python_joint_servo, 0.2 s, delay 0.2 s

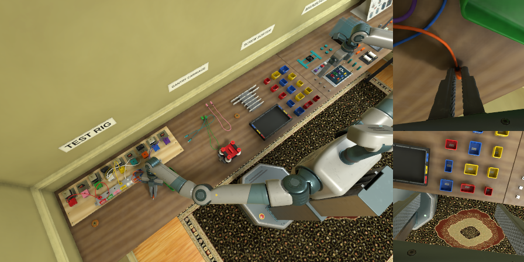R joints -5 124 16 113 124 -85 27, 438 -458 403, 0 0 -100, 0 -100 0, 128. L joints 56 54 -52 41 40 -98 -63, 512 809 24, -40 40 -83, -70 -71 0, 11. Torso joints 694. Base. Camera 243 668 1353, 32 -24 -92, -59 -81 0
right.servo_j([-0.090, 2.162, 0.272, 1.967, 2.173, -1.482, 0.476])
right.gripper.move(0.128)
left.servo_j([0.980, 0.947, -0.900, 0.717, 0.694, -1.704, -1.095])
left.gripper.move(0.011)
torso.move(0.694)
base.move(0.000, 0.000, 0.000)

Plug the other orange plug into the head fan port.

right.servo_j([-0.089, 2.161, 0.271, 1.968, 2.173, -1.482, 0.477])
left.servo_j([0.986, 1.057, -0.784, 0.944, 0.777, -1.764, -0.961])
left.gripper.move(0.000)
